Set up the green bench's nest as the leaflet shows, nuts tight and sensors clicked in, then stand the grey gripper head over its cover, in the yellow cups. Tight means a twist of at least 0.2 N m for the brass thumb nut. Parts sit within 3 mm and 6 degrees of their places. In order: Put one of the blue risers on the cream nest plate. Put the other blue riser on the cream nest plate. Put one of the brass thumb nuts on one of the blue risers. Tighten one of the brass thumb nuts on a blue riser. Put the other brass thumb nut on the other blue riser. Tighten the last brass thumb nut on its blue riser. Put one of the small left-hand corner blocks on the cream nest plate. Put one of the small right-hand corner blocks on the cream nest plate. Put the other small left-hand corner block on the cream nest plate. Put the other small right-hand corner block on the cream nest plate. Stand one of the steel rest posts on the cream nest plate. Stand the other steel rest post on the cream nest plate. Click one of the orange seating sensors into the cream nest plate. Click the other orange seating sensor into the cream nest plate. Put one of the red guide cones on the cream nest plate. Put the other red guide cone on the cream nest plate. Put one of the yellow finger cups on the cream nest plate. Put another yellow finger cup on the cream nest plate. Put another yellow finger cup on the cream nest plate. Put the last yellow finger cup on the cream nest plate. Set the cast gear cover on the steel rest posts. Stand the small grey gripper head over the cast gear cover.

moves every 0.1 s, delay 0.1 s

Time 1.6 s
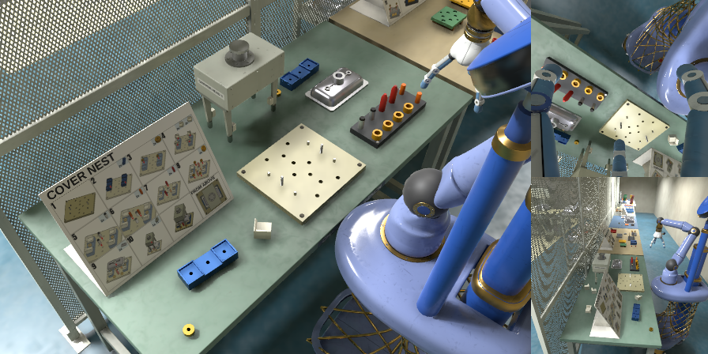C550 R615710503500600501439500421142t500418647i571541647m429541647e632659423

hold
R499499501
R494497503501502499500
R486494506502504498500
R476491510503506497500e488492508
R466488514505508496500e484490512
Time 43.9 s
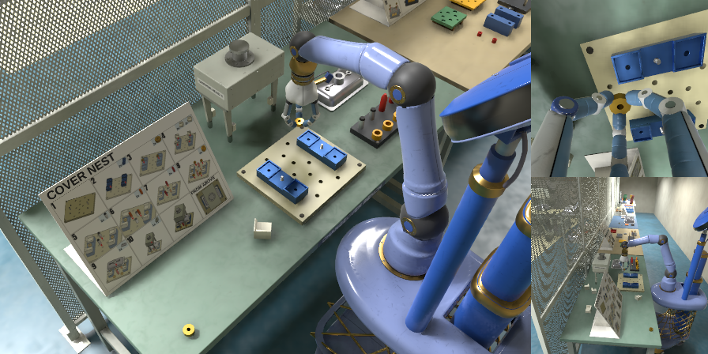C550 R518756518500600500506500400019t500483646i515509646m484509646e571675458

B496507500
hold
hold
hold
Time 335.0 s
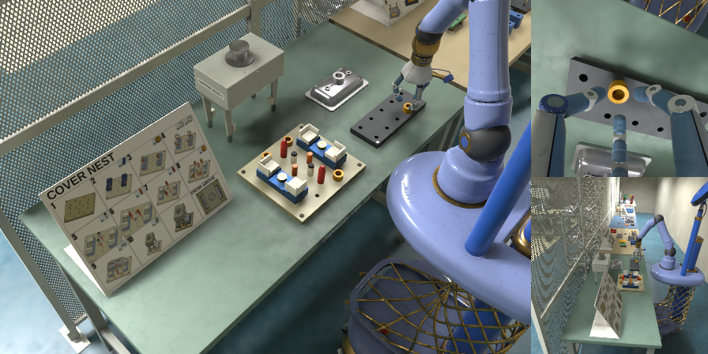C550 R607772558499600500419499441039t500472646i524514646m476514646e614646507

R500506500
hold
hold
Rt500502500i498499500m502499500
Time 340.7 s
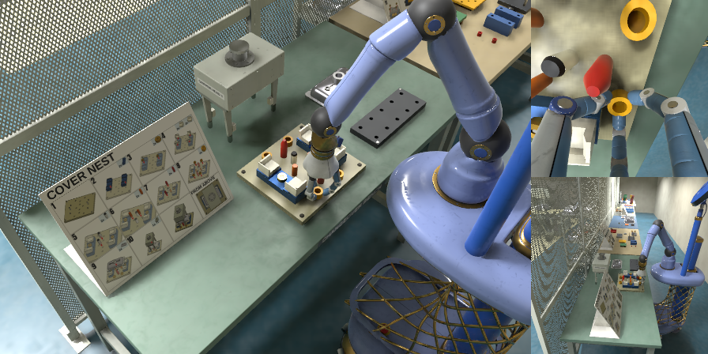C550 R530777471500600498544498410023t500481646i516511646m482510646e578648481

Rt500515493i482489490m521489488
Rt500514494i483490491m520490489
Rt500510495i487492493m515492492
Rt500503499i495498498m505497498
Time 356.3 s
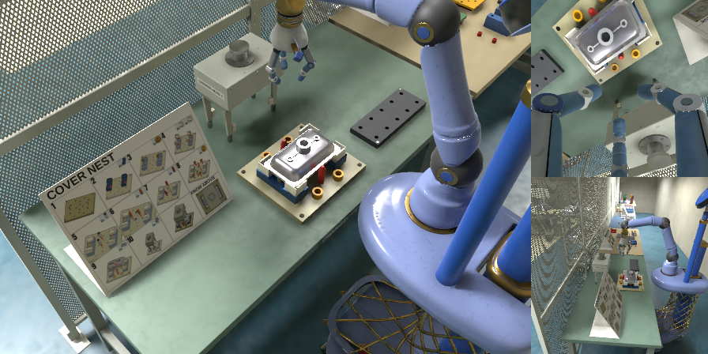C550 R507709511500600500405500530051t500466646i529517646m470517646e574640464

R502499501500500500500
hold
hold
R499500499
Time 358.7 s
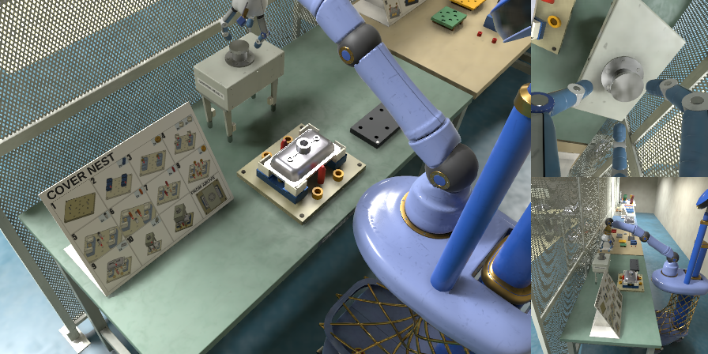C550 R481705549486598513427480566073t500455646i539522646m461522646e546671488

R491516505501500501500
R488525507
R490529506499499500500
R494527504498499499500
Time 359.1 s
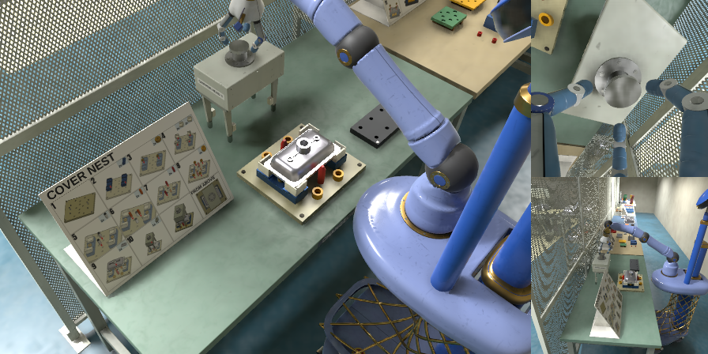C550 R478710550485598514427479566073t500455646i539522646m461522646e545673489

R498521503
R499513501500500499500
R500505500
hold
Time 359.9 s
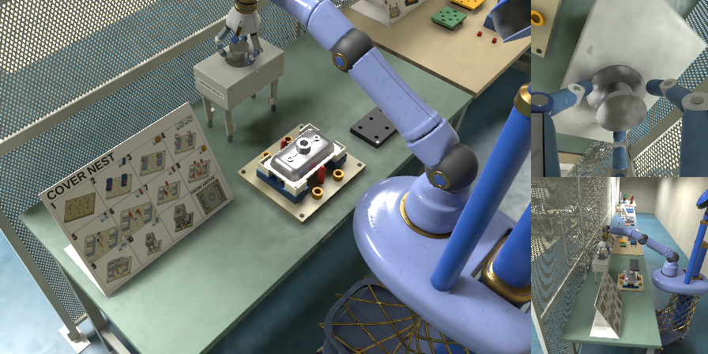C550 R476721551486598512427482565073t500456646i539522646m461522646e544676490

Rt500517500i492496503m508495503
Rt500520497i490494501m510494500
Rt500521495i488493499m512493499
Rt500522493i487493498m513493498
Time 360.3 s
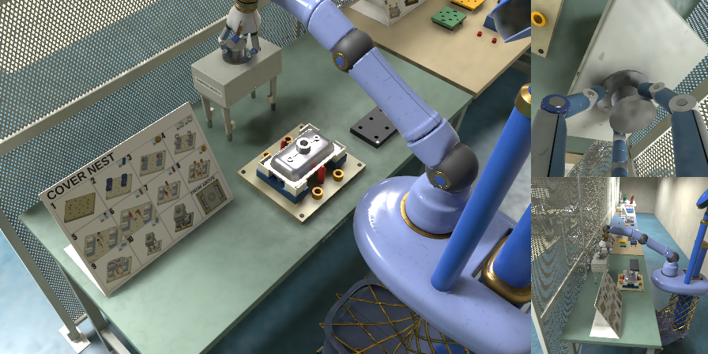C550 R477720551487598512427482565044t500475647i529516649m472516649e544676490

Rt500517494i486493497m513493498
Rt500505497i486494496m513493497
Rt500490503i487494496m511494497
Rt500485505i486496496m513496496
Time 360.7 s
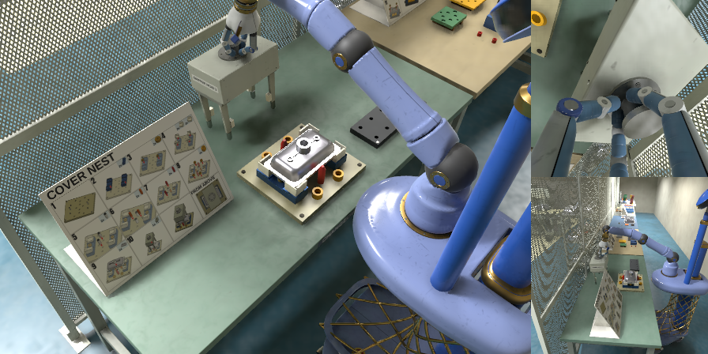C550 R476721551486598512427482565012t500491641i516507647m485507647e544676490

Rt500487505i487497497m511498496
Rt500482505i488501497m510502496
Rt500475506i489506498m509507497
R501501499t500473506i490510497m507512497
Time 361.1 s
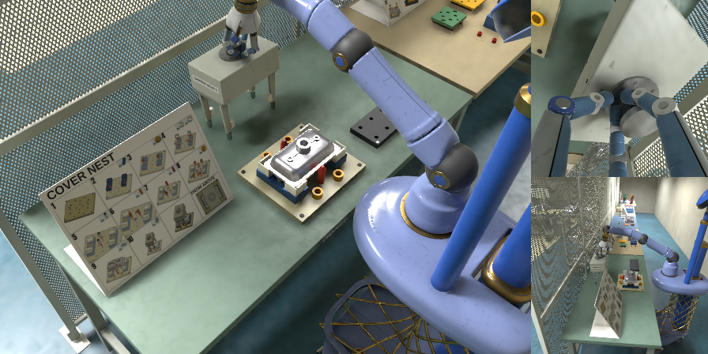C550 R476720551486598512427482565012t500483644i513503647m488502646e544676490

R503501497t500484504i494512498m504514499
R504501496
R504502496
R504502496
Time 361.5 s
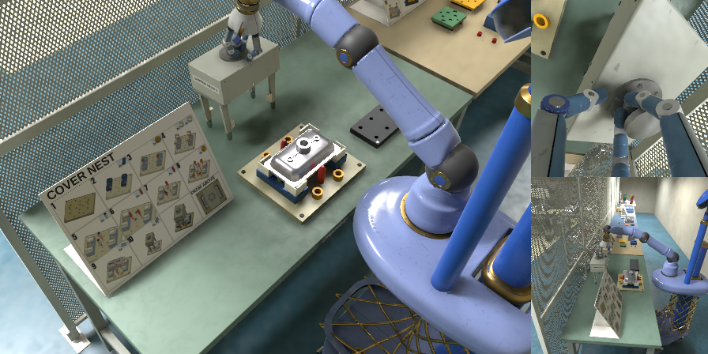C550 R478720550487598512427482566021t500475646i512510646m487510645e545672488

R504502496
R504502496
R505502496
R505502495
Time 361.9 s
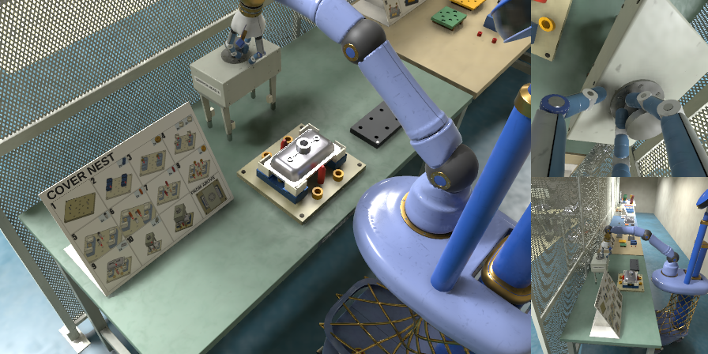C550 R480721548487598512427482566024t500473647i511511646m487511646e548667486

R504502496
R503502497
R502502498
R501501499
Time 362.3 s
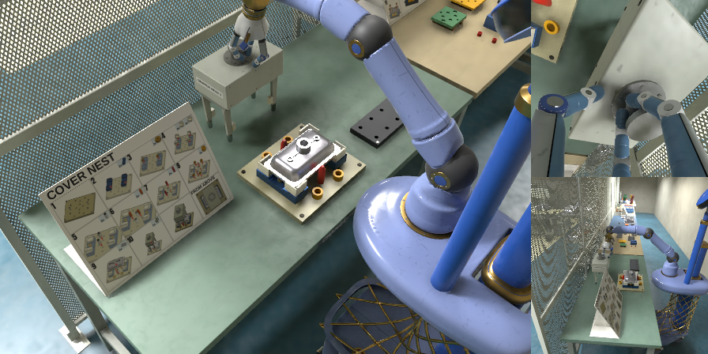C550 R482721546487598512427482566026t500470647i511512646m487512646e550663483

hold
R499501501
hold
Rt500505499i502497500m500496501
Rt500502500i501499500m500499500
Rt500499500i500501500m500501500
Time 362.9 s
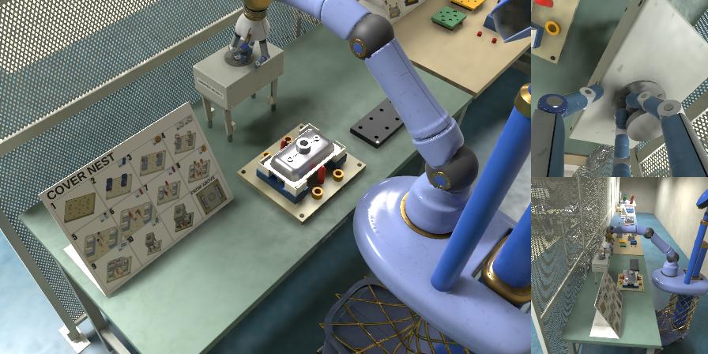C550 R482722545487598512427482566027t500469648i512511646m487512646e550662483

Rt500496500i500503500m500504499
Rt500495500i500504500m499504500
Rt500495500i501504500m498504500
Rt500493500i506506500m493506500
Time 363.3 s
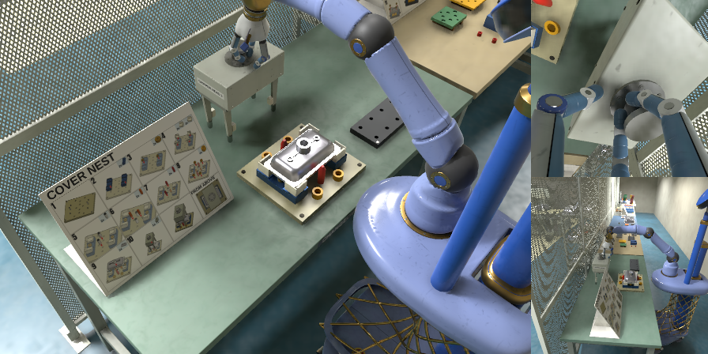C550 R482722546487598512427482566027t500469647i513510646m486510646e551662483

Rt500489499i518511499m484510500
Rt500484499i525514499m477513500
Ri528514498m476512499
Rt500496500i512504500m489504500
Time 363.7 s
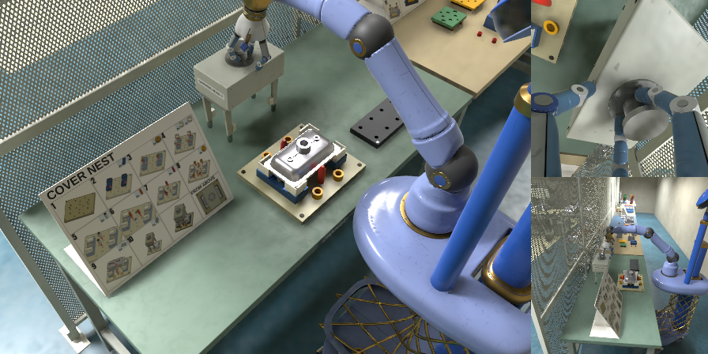C550 R482722546486598512427482565059t500456647i528519646m471519646e551662483

Rt500503500i502499500m498500500
Rt500505500i496497501m503498501
Rt500504500i497498501
hold
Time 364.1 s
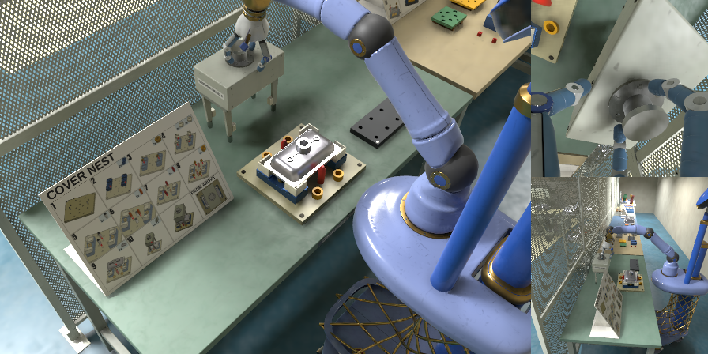C550 R482722546486598512427482565076t500454646i540523646m461523646e551662483

hold
R500499500
R497497503
R493496507499501499500
R490497510
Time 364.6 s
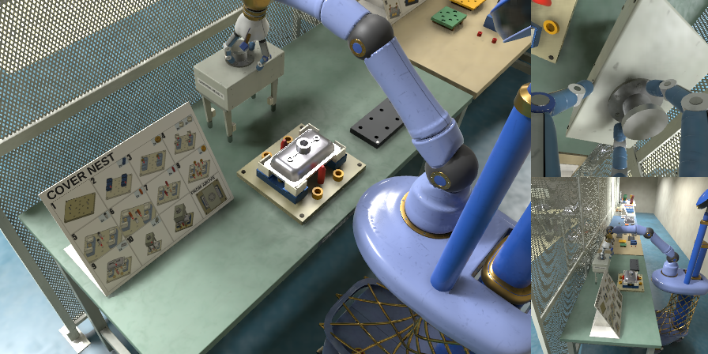C550 R482721546486598512427482565073t500456647i538522647m462522647e550663483

R489499511
R490500510
R491501508
R495501505
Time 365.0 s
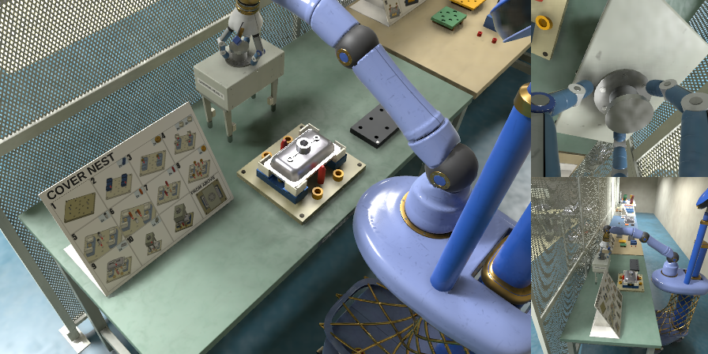C550 R478720550487599511427483566072t500456647i538522647m462522647e545674489

hold
hold
hold
Rt500503500i498498500m502498500
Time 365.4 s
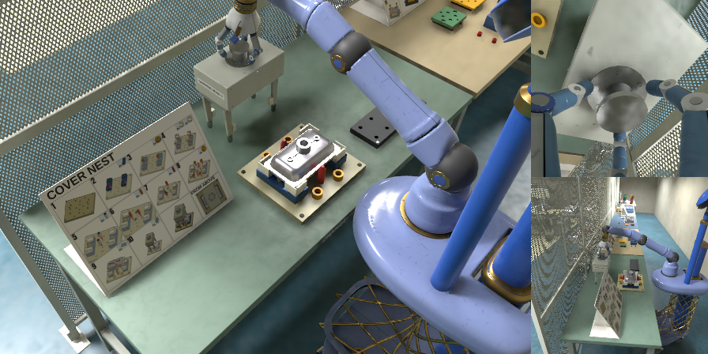C550 R476721551487599512427483566072t500456647i538522647m462522647e543678491

R500499500t500508500i493496500m507495500
R500498500t500512500i490494500m510494500
Rt500512500i490494500m511494500
Rt500503499i496498499m504498499
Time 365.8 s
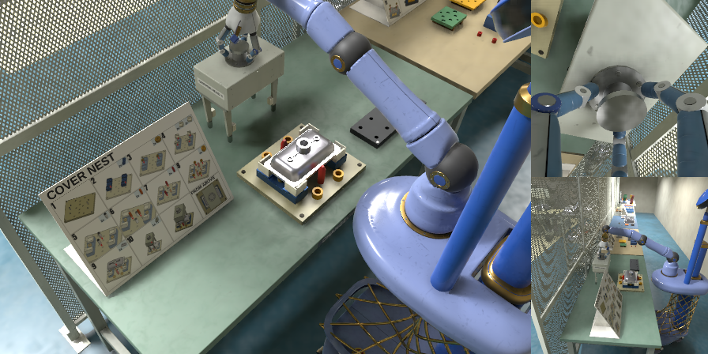C550 R476721551487599512427483566059t500463647i533519647m467519647e543678491

Rt500512496i484491494m516491494
Rt500503500i497498500m503498500
Rt500508498i490494497m510494497
Rt500516494i479488490m521488490
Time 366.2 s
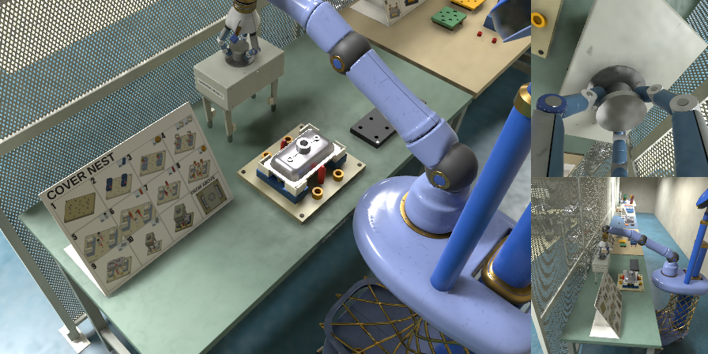C550 R476720551487599512427483566040t500472646i525514646m476514645e543679491

Rt500523489i471483482m528484482
Rt500518492i476486487m523487487
Rt500515494i481489490m518489490
Rt500513495i483490492m516490492
Rt500512496i484491493m515491493
Rt500511496i485491493m514492493
hold
Rt500510496i486492494m513492494
Ri487492494
Rt500509497m512493495
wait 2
R500497500
R501494499
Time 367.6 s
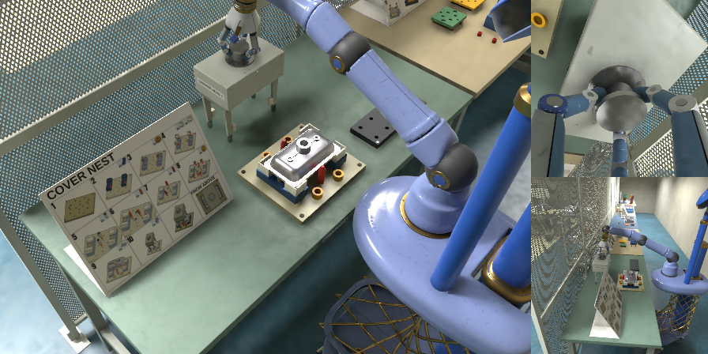C550 R476721551488599511427483566037t500473645i523514645m478513645e543679491

R502491499t500509497i488493495m512493495
R502489498t500509497m511494495
R503486497t500509497i488494495
R505484495t500508497i490495496m510496496
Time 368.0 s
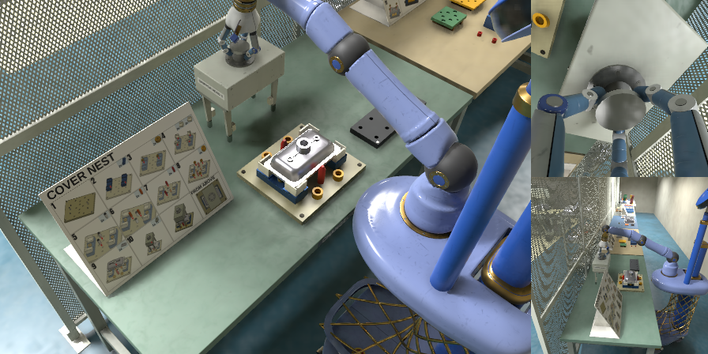C550 R476720551488599511427484566037t500472646i524513645m478512645e543679492

R507482493t500507497i491495496m508497496
R508481492500500500500t500506498i492496497m507497497
R508478492t500505498i493497497m506497497
R508481493499500500500m506498497
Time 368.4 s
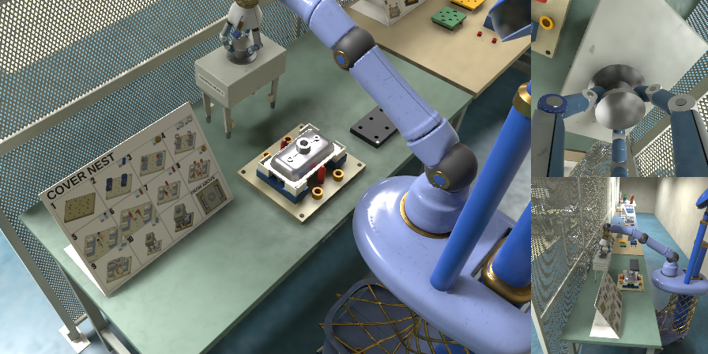C550 R478715549488599511427483566038t500472646i524513646m477512646e545674489

R506486495t500505498i494497497
hold
hold
Rt500506498i492496497m507497497
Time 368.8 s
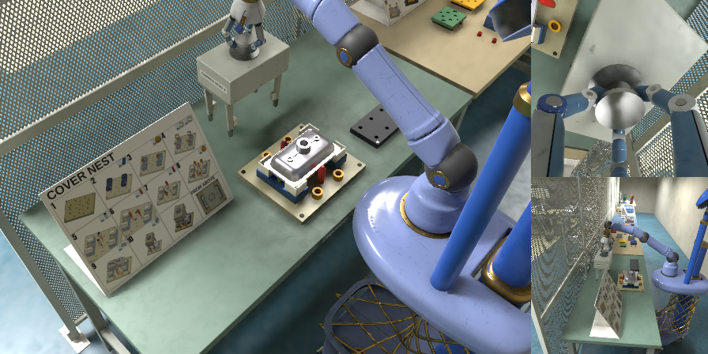C550 R480711548488599510427484566039t500472646i524513646m477512646e546672489

Rt500507498i491496496m508496497
R503494497i491495496
R503494497
Rt500506498i492496497m507497497
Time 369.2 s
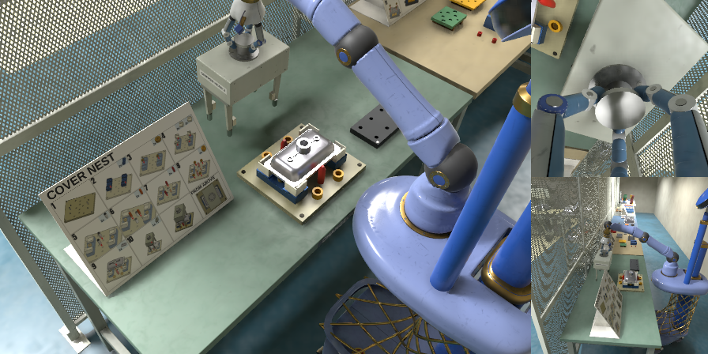C550 R480712548488599510427484566038t500472646i524513646m477512646e546672488

Rt500505498i493497497m506498497
Rt500504498i494497497m505498497
Ri495498498m504499498
R503491497t500504499
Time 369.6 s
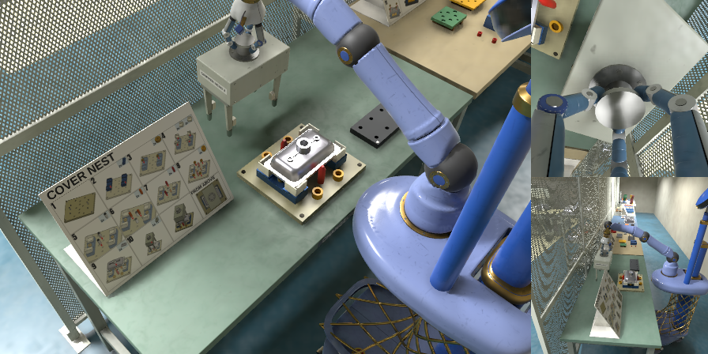C550 R480712548488599510427484566039t500472646i524514646m477512646e546671488

R505486495500499500500t500506498i492496497m507497497
R507481493500497500500t500508497i489495495m510495495
R509478492500496500500i490495495m510496496
R510477491499494499500i491495496m509496497
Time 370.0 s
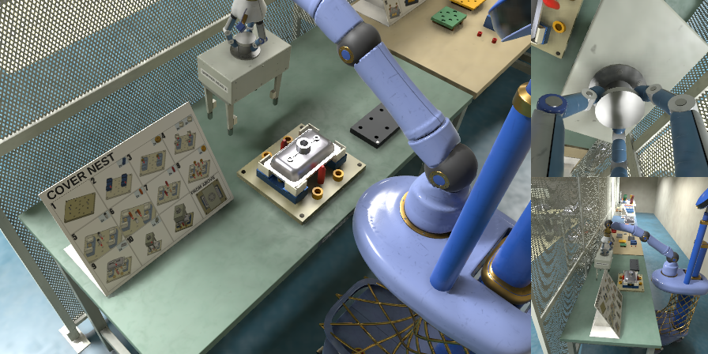C550 R481709546488599510426485565039t500471646i524514646m477512646e547670487

R511475489499492499500t500507498m509496496
R512475488499489499500
R514475486500487499500
R513475486500485499500
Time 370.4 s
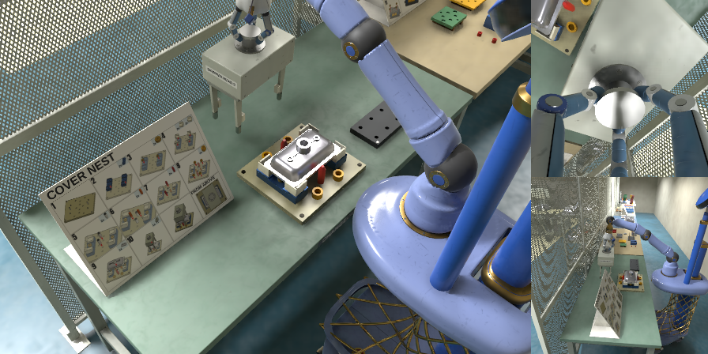C550 R485701543489599507418487556039t500471646i524514646m477512646e549666486

R513476486499483498500t500506498i492496497m507497497
R512478487499481498500i493496497
R510480487499479499500t500505498i493497497m506498497
R510482487500479499500
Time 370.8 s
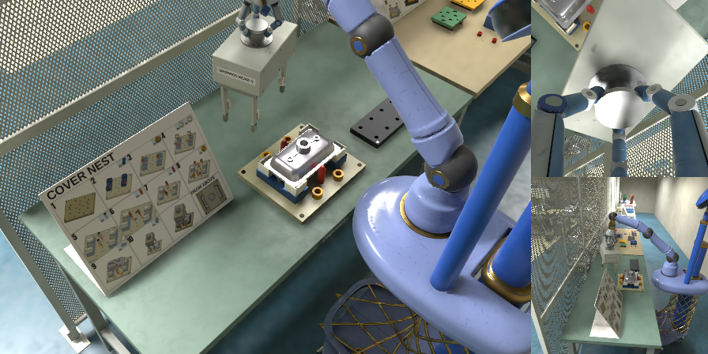C550 R489693538490599504407489535039t500471646i524514646m477512646e552662484

R509484488500479499500i494497497
R509485488499479499500t500506498i492496497m507497497
R509485488499479499500t500507497i491495495m509496496
R510486488500479499500t500508497i490494495m509495496
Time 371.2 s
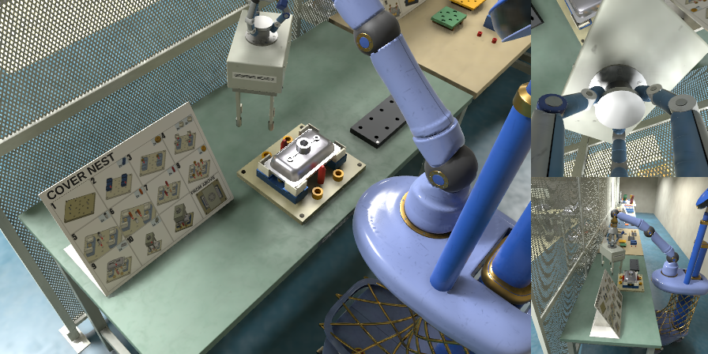C550 R492689534490600502401490509040t500471646i525514646m477513646e554659483

R510488487500479499500
R511489485500479499500t500509497i489494495m511494495
R512490484500479500500i488493495m512494495
R513491482500479500500
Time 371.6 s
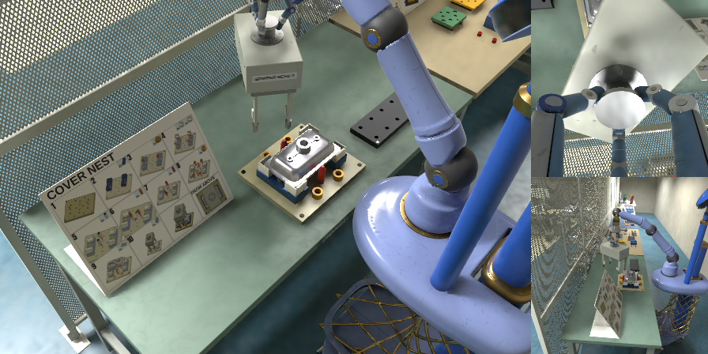C550 R496685528492600498404492475039t500472646i524514646m477512646e557655480

R514492480500479499500m511495495
R515493479500480499500i489494495m510495495
R516493478500480500500t500508497i490494496m509496496
R517492476499481500500i490495496
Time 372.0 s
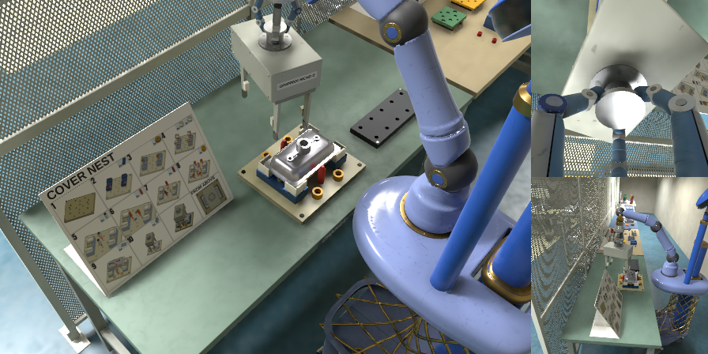C550 R501684521494600497416493447038t500472646i524514646m477512646e565647474

R519492474499484500500t500507497
R520494473500488500500
R521496473501493500500
R521498474500496499500t500508497i489494495m510495495
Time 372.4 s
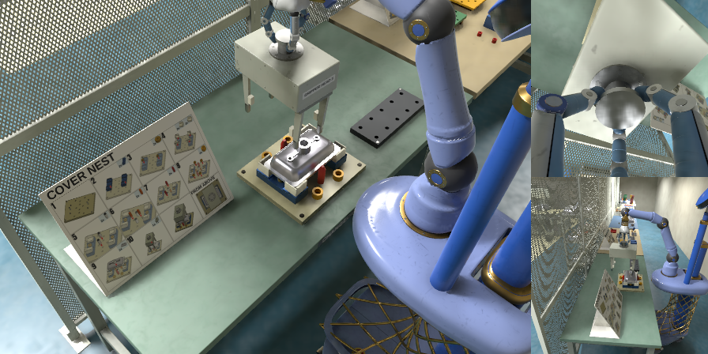C550 R508684511494600495430492429039t500472646i524514646m477513645e575640465

R520501475500498499500t500509497i488493495m511494495
R517502478500498499500
R515502482t500510497
R512504488t500509497
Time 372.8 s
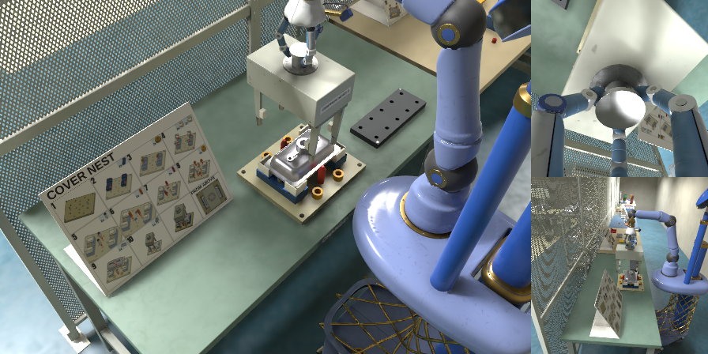C550 R516686500495600496434493425038t500472646i524514646m477512645e584636455

R509506492
R507507494t500508497i489494495m510495496
R505507495t500507497i490494495m509496496
R504503497i491495496m508496496
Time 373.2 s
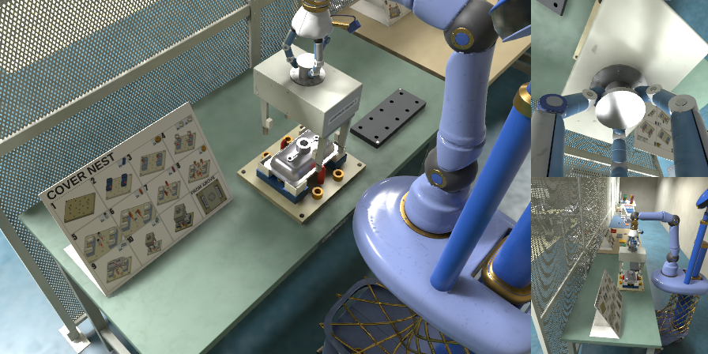C550 R519690497495600495434494425038t500472646i524514646m477512645e588634451

R502498499
Ri490494496m509495496
Rt500509497i488493495m511494495
Rt500510497m512494495
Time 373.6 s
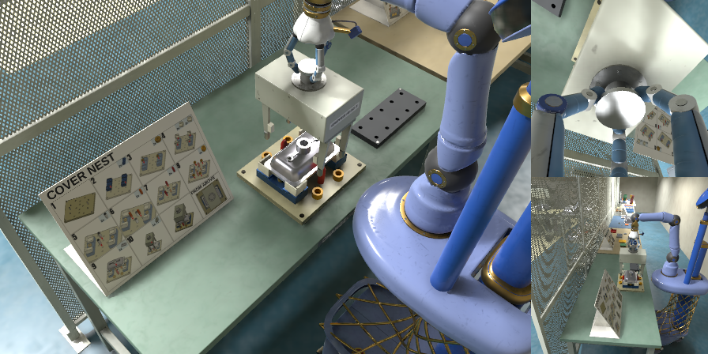C550 R520693496495600495434494425039t500472646i524514646m477512645e589634450

R502497500i487493494
R502502501500499501500t500509497i488493495
R502508501t500508497i489493495m510495496
R502513500t500507497i491494496m509496496
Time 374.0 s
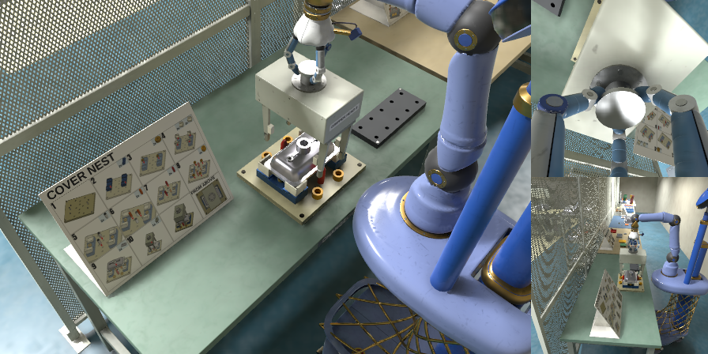C550 R520694496495600495434493425038t500472646i524514646m477513645e589634450

R502516499t500506498m508496497
R502518499i492495497m507496497
R501516500m508496497
R501513500
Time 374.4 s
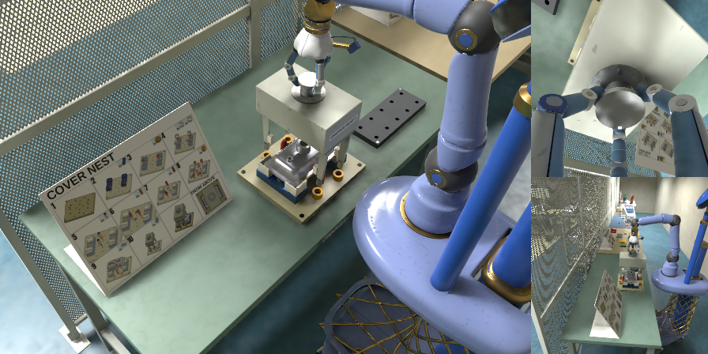C550 R521704496495600495435493425039t500472646i525514646m477513646e589634450

R501509499m507496497
R501506499
R501504500t500505498i493496497m506497497
R501503500
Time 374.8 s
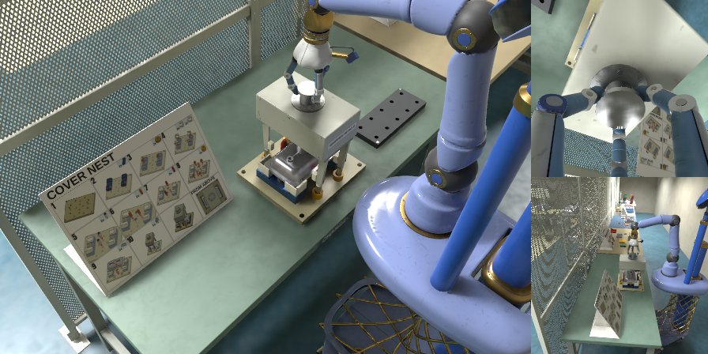C550 R520710496495600495435493425039t500471646i525514646m477513646e589634450

R501502500
R501502499
R501500499
Rt500507497i492495496m508496496
